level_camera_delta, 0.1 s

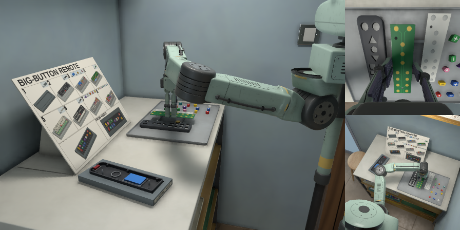R 1 370 1072, 0 100 -1, 26 1 97, 49. Camera 419, 0 34 94, 100 0 0

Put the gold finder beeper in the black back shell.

R541487496500500500490
